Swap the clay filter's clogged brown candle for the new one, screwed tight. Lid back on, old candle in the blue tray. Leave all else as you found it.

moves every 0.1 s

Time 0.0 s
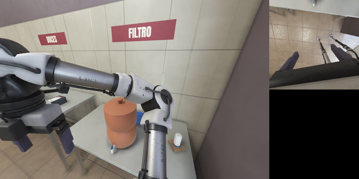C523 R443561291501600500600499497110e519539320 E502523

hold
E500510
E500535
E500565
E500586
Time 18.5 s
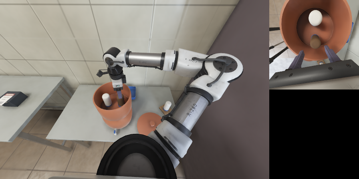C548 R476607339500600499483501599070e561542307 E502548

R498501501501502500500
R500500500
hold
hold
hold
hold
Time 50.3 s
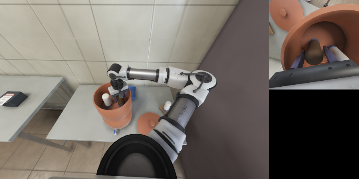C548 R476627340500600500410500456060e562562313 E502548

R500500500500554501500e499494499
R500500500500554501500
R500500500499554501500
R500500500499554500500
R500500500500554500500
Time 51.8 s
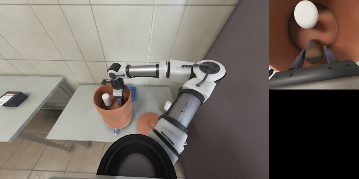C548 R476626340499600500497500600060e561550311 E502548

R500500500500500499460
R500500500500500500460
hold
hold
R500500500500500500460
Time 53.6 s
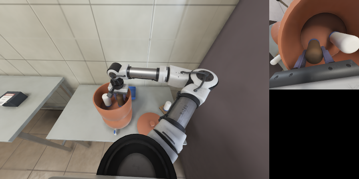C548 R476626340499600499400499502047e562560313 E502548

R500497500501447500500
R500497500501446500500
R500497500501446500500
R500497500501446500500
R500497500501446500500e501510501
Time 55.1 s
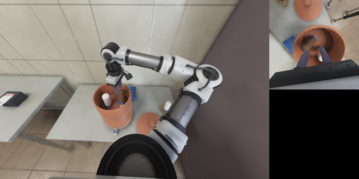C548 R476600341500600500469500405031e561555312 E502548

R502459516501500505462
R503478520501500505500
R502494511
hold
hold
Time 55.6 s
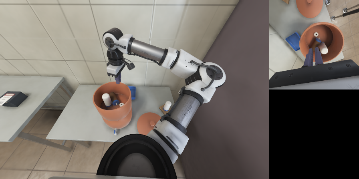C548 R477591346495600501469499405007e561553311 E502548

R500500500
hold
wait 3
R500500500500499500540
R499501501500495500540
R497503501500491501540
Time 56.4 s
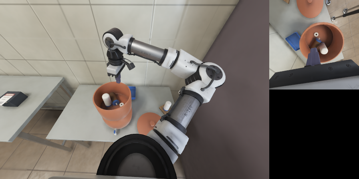C548 R476591346495600501470499405000e561553312 E502548

R495504501500486501540
R495505502501483501540
R495505503501482501540
R495506502501482501540
R494506502501481501540
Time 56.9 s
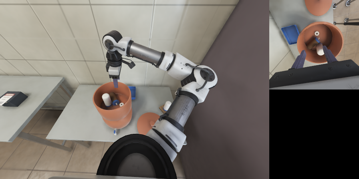C548 R474594347492600500502500400065e560558315 E502548

R494506502501481501540
R495505503501482501530
R495505502501482501500e498501502
R494506502502481501500e499493499
R494505502502481501500e498497501
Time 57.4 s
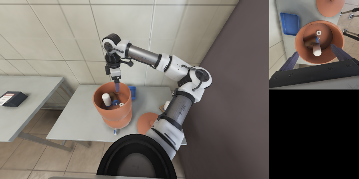C548 R470597348490600499536503407110e558560316 E502548

R495505502501482501500
R495506502501482502500
R494506502502482502500
R494505502502482501500
R494505502502481501500
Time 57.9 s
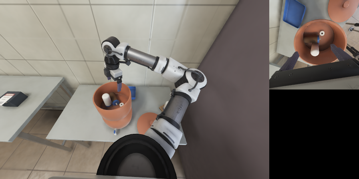C548 R467600349488599498565507425110e557564319 E502548

R494506502502481502500
R495506503502482502500
R495505503502482501500
R495505502502482501500
R494506502502482501500
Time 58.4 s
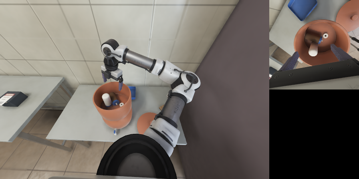C548 R465603350486599497587511452110e555569321 E502548

R494506502502482502500
R495505502502483502500
R496504502502486501500
R497503501502490501500
R498502500501495501500
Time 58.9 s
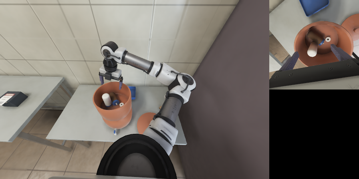C548 R462606351484599496596515478110e553573323 E502548

hold
hold
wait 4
R500511500
R501523500
R501530501
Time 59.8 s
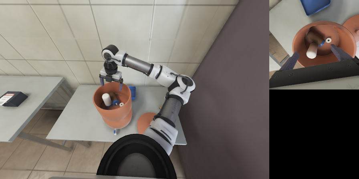C548 R462610351484599496597515479110e554575322 E502548

R500532501
R500533500
R500533500
R501529500
R501525500
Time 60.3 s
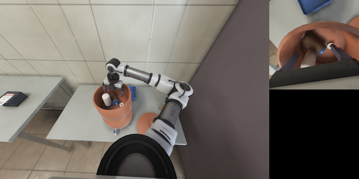C548 R462627351483599496597516479110e555584321 E502548

R500519500
R500514500
R500512500
R500512500
R500513500
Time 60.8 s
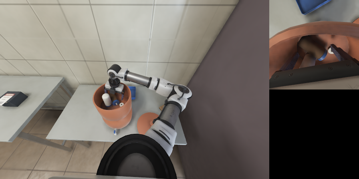C548 R462636351483599496597516479110e556588320 E502548

R500513500
R500512500
R501511500500499499500e500507499
Re498507500
R500502500500500500500
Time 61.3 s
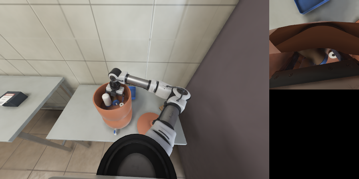C548 R462642351484599496597515480110e555592320 E502548

hold
R500500500
hold
R503501501501500497500
R506501501501500494500
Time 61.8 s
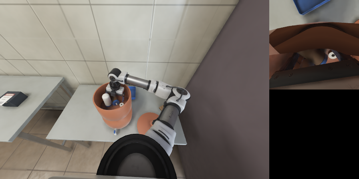C548 R463642351487599497597512480110e555592320 E502548

R507501501502500492500
R508502502502500491500
R508502502501500491500
R506501501501500493500
hold
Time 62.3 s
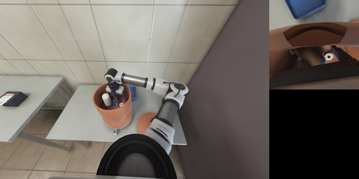C548 R466642352500600500598500480110e552586323 E502548

hold
R500501500
R500501500500500500460
R500500500500500500460
R500500500500500500460
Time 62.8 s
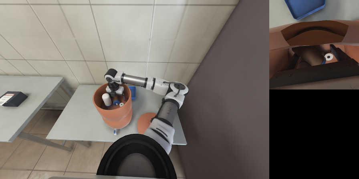C548 R466643352501600500598499480104e552586323 E502548

R500500500500500500460
R501500500500500500460
R500500500500500500460
R500500500500500500460
R500500500500500500460
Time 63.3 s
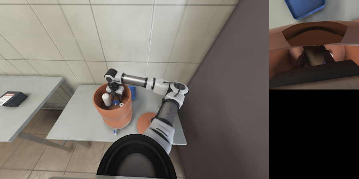C548 R466643352501600500598499480050e552586323 E502548

R500500500500500500490
R500500500500500500490
R500500500500500500490
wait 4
R501493500
R501484499
R501476499
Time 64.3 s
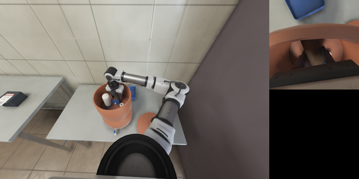C548 R467638352501600500598499480049e552584323 E502548

R501471500
R500467500
R500463500
R500460500
R500460500e498473500
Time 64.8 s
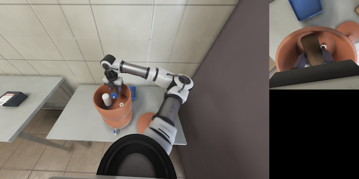C548 R467619352501600500598499480049e552575323 E502548

R499461500e498464498
R500462502e496467498
R503470517e496478499
R507480535500499500500e494477499
R510488548e490481502
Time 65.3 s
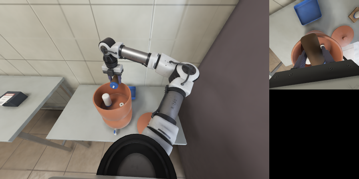C548 R469604362501600499598499481049e550559323 E502548

R511492554502499500500
R511495556
R512499556502499500500
R511511553
R510524548502499500500
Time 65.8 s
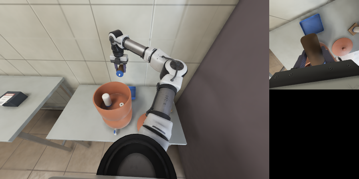C548 R474604388500600501598500482049e541559328 E502548

R508537540
R507546532502499500500
R505552524502498500500
R503554517
R502556512502499500500
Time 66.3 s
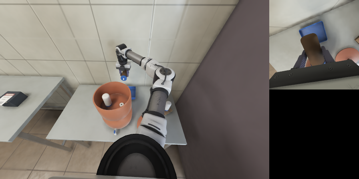C548 R477631405500600503599500485049e535571332 E502548

R502557509
R502558506501499499500
R501558504501498499500
R500557502
R500554501501499501500
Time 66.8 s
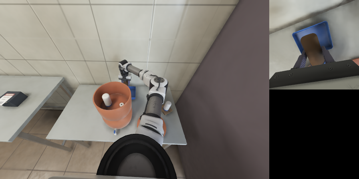C548 R477662407501600504599500487049e532586333 E502548

R500544500501499500500
R500531500501499500500
R500515500
R500504500
hold
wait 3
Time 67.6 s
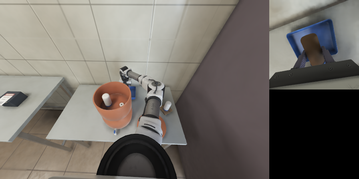C548 R477673407500600505599501488049e530593333 E502548

hold
R500510502501500500500
R500521504502499500500
R500528504
R500528502
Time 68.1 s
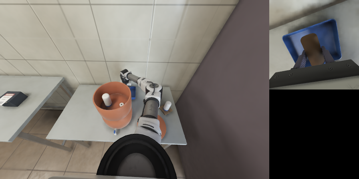C548 R477682408500600507599501489049e527597333 E502548

R500526501501500500500
R500521500
R500515500
R500510500
R500505500
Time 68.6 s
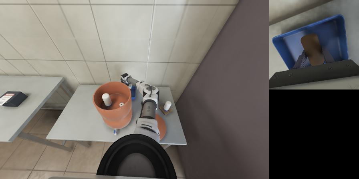C548 R477691408500600507599501489049e524603332 E502548

hold
hold
hold
R500500500500500500521
hold
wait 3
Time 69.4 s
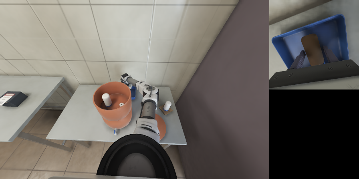C548 R477692408500600507599501489063e524603332 E502548

hold
hold
hold
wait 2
R500486500
R500470500
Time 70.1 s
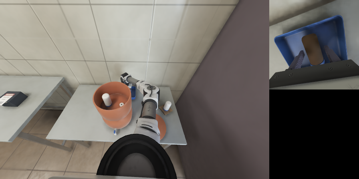C548 R477687408500600508599501489070e525602332 E502548

R501456500500503500500
R502449498499507501500e515476501
R506446496499511501500e518475499
R511447493499513501500e521477496
R519451489499514501500e526476493
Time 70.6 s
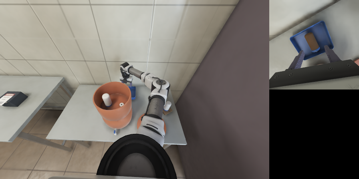C548 R481660407500600507596502472070e534589332 E502548

R527456486498514501500e530477489
R535464482498514501500e535481484
R541471478498514501500e540486477
R546480476499514501500
R548489475499514501500
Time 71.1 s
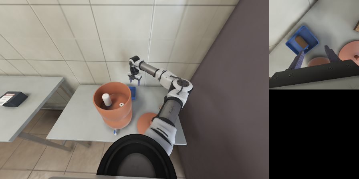C548 R502644396500600506586503448070e554580322 E502548

R549496474498514501500
R550500474498514501500
R550504474498514501500
R550507475498513500500
R549509475499513500500
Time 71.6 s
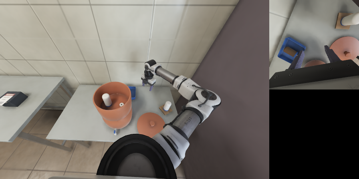C548 R528645383500600503570502428070e572579304 E502548

R549510474499514500500
R549510474499514500500
R549509475499514501500
R549509475499514501500e517508464
R549510474498514500500
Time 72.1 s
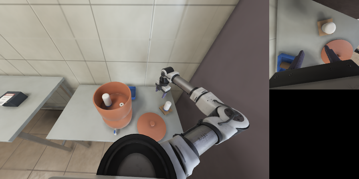C548 R552650371500600502551502414070e584581285 E502548

R549510474498514500500
R547509476499513500500
R537509481499511500500
R524508487499508500500
R512505494
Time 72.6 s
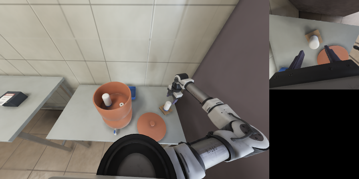C548 R574655359499600500530500405070e589583271 E502548

R504502498500501499500
hold
hold
hold
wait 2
R498510502
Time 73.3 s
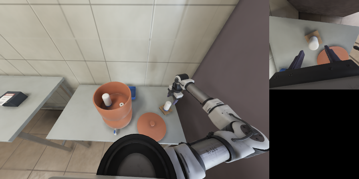C548 R574655359500600500530500405070e589583271 E502548

R497520503
R498527502
R499529501
R500528500
R500526500
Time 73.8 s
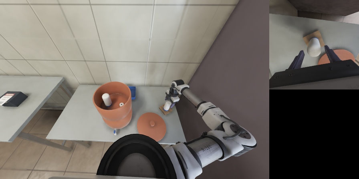C548 R573668360500600500530500405070e588590273 E502548

R501523500
R500519500
R500511500
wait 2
R500499500500500500460
R500500500500500500460
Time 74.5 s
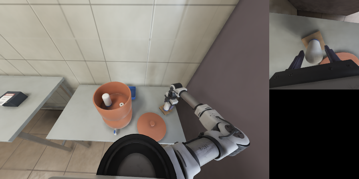C548 R573676360500600500530500405070e587594273 E502548

R500500500500500500460
hold
hold
R500500500500500500460
R500500500500500500460
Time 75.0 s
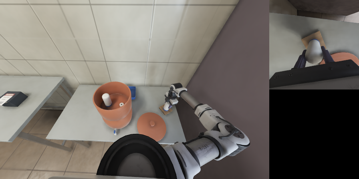C548 R573676360500600500530500405047e587594273 E502548

R500500500500500500490
R500500500500500500490
R500500500500500500490
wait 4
R500489500
R499477500e502493498
R499466500500497500500
R497459499499494500500
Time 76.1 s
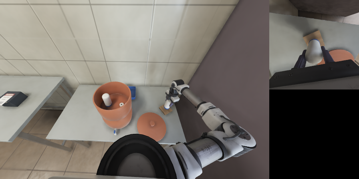C548 R573666360500600500533500406047e588590272 E502548

R493451499500492500500
R488447498500490500500
R483447496500489500500
R478448496499489500500
R473451495499490501500
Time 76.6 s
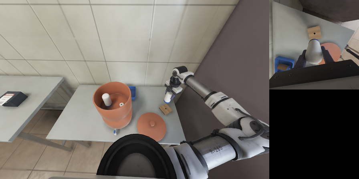C548 R565638358501600500550500413047e589575271 E502548

R468453494499490501500
R464456493500490500500
R461459493500490500500
R459462493500489501500
R456464492500489501500
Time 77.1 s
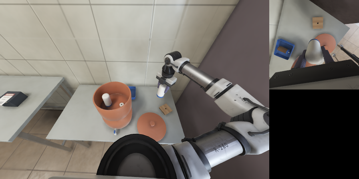C548 R545616354500600500566500425047e587563273 E502548

R454467491499490500500e492486517
R453469491499490500500e491487519
R452470492500490501500e489483519
R452471491500490501500e487482520
R452471491500489500500
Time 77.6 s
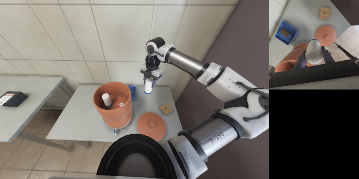C548 R522600350500600500578500437047e582554283 E502548

R452471491500489500500
R451472490500490501500
R450473490500490501500
R449476490500490500500
R448480490499490500500
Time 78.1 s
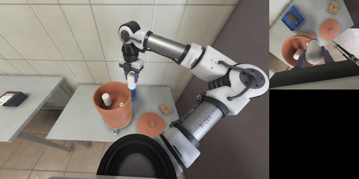C548 R493585344500600500589500455047e571544296 E502548

R448492490499489500500
R452504491500490501500
R468515494500492501500
R485521497500494501500e493505510
R496515499
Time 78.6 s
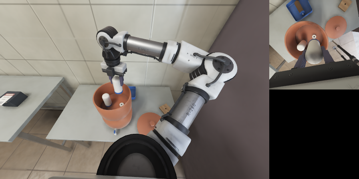C548 R476590340500600499595500469047e560543308 E502548

hold
R500500500
hold
hold
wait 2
R501512501500498500500
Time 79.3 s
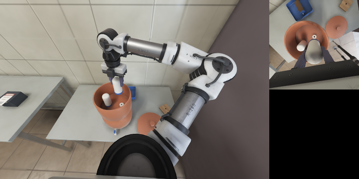C548 R476591340499600500595500469047e560543308 E502548

R501526502500497500500
R501538502500497500500
R501543501
R500545500501499500500
R500542500
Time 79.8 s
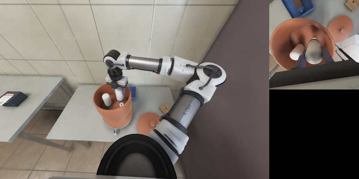C548 R476610341500600500596500473047e562553311 E502548

R500536500
R500530500
R500521500
R500513500500498500500
R501505500500491500500
